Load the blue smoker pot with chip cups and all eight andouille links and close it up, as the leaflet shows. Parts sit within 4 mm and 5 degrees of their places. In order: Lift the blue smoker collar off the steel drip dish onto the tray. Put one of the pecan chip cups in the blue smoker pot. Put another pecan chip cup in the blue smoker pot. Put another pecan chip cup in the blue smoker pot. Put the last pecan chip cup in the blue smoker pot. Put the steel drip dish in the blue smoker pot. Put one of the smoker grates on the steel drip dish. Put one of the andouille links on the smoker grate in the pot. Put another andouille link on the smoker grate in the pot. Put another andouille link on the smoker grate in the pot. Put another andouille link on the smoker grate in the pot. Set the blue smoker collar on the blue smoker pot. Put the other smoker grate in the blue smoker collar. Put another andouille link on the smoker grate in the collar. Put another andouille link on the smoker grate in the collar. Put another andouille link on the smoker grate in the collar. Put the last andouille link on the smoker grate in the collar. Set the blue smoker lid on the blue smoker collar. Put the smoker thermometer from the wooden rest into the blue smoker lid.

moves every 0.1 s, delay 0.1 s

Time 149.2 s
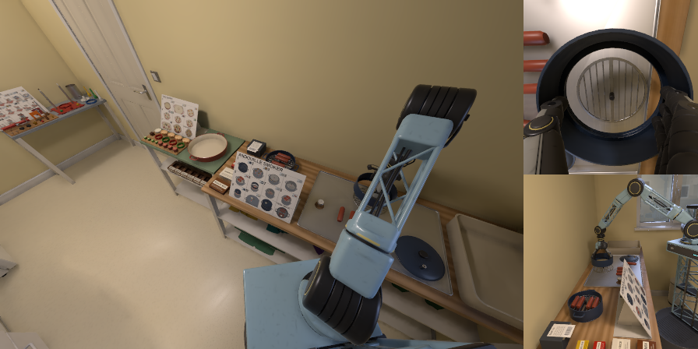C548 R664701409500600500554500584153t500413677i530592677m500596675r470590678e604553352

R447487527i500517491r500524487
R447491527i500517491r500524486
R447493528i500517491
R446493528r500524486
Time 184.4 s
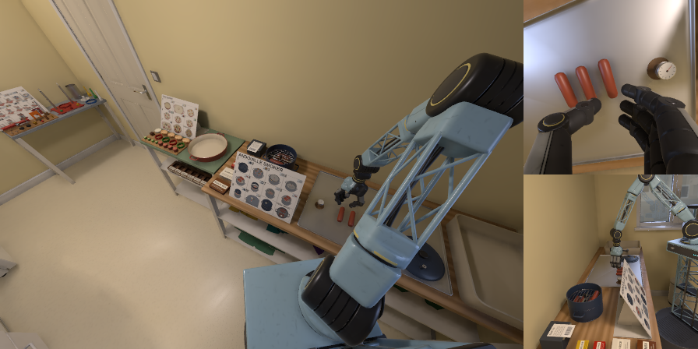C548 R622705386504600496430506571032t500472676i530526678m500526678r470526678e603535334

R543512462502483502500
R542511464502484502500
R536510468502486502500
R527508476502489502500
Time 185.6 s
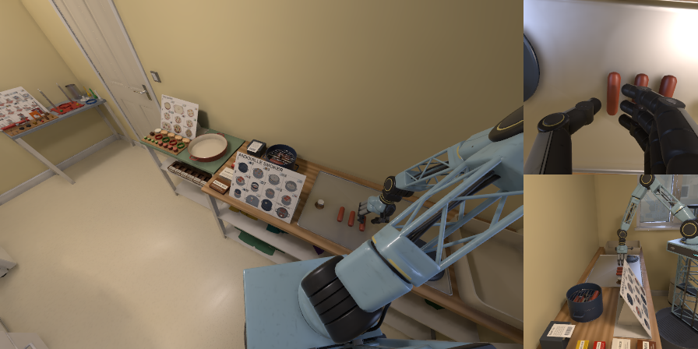C548 R644714366500600500411500546033t500471676i530527678m500527678r470527678e626541315

R501524501
R499519500
R500513499
R500507500
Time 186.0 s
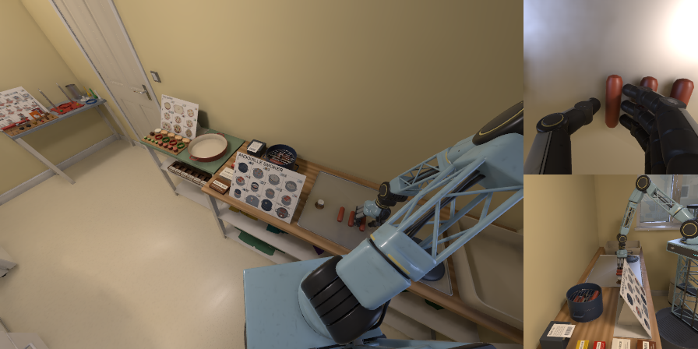C548 R644723366500600500411500546035t500470676i530528678m500528678r470528679e629548321

hold
hold
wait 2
Rt500504500i500496500m500496500r500495500
Rt500506500i500494500m500495500r500494500
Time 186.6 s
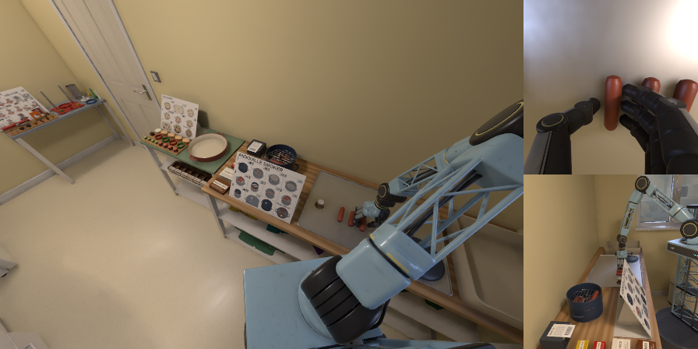C548 R644724366500600500411500546035t500470676i530528678m500528678r470528679e629549322

Rm500495500r500494500
Rt500506500i500494500m500495500r500495500
Rt500502499i500499499m500499499r500498499
Rt500505498i500498499m500499499r500497499
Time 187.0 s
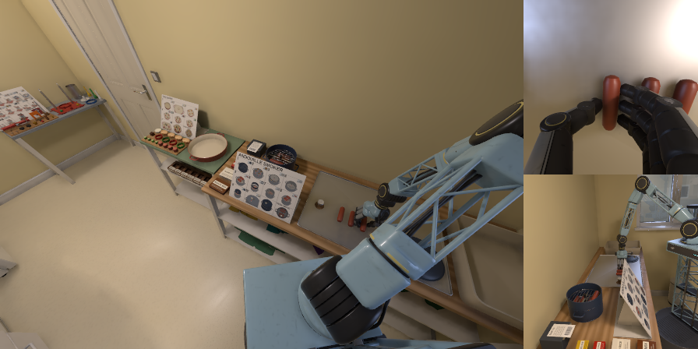C548 R644724366500600500411500546026t500474676i530523679m500523678r470523679e629549322

Rt500508497i500497498m500498499r500496498
Rm500497499
R500493500t500508497i500495498m500496499r500495498
R500482500i500495499e498489486
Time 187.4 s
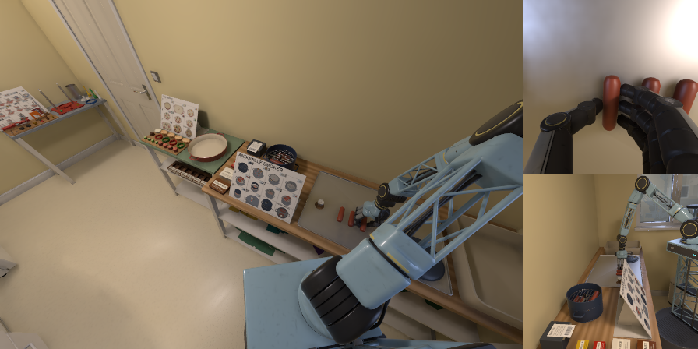C548 R644724366500600500411500546025t500475676i530523678m500523678r470522678e629549322

R499470501
R497462504500498500500r500496499
R490461512499495499500
R480465524499492499500
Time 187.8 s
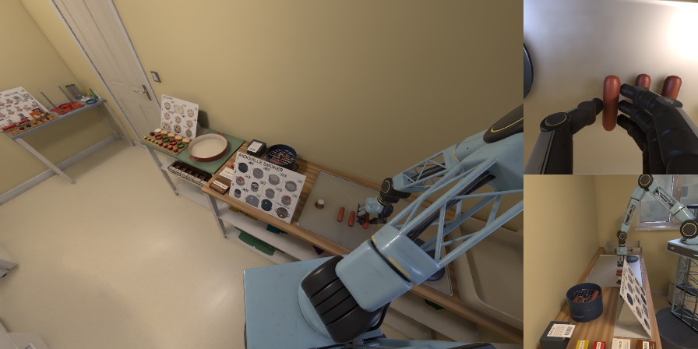C548 R644714367500600500411500545024t500476676i530522678m500522678r470522678e627542316

R471473535499489498500
R466479542499486498500
R464484544499485497500
R463487545499484497500
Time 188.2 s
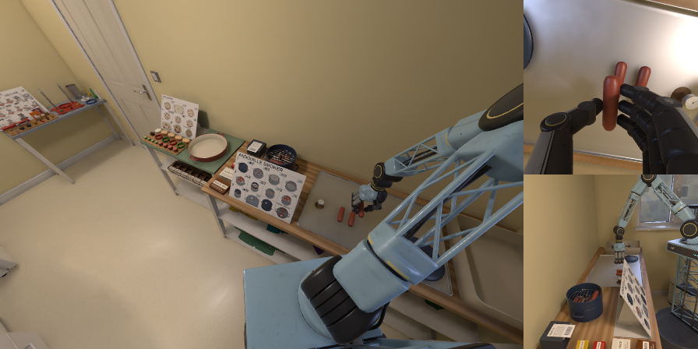C548 R634702379503600499405503532024t500476675i530522678m500522678r470522678e617536319

R462490545499484497500
R462490546500484497500
R462490546500484497500
R462490545500484497500e485506523
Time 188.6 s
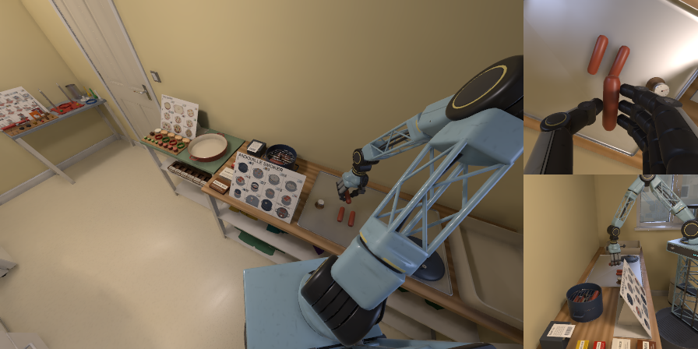C548 R618697397508600499401508510024t500476675i530522678m500522678r470522678e608535329

R462491545500484497500
R463490545501485497500
R462490546501485497500
R462490545501484497500
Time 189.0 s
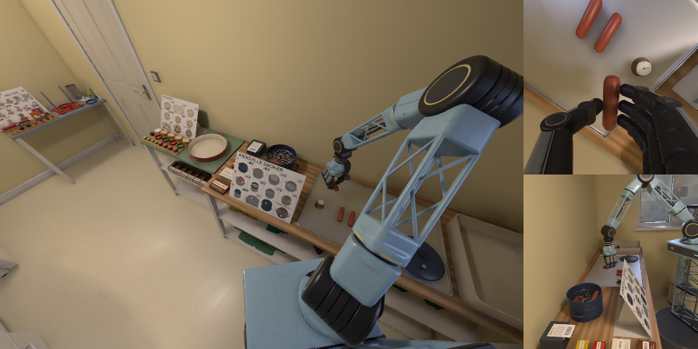C548 R603693416512599501402512488024t500476675i530522678m500522678r470522678e601538339

R462490545501484497500
R462490545502484498500
R462490545502484498500
R463491545502484497500
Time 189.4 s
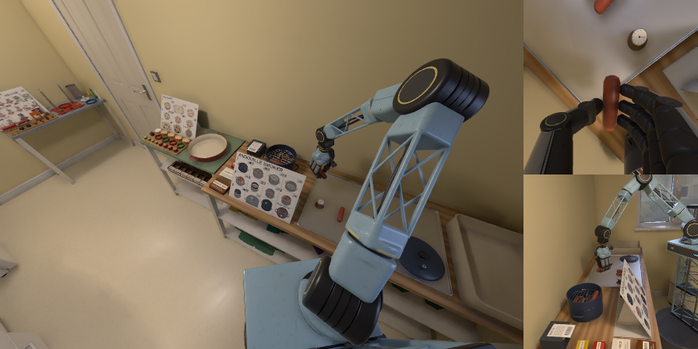C548 R589689432515599504406516469024t500476675i530522678m500522678r470522678e594542348

R462492545502484497500e485516523
R461494545502484497500
R463496545502484498500
R462498546503484498500
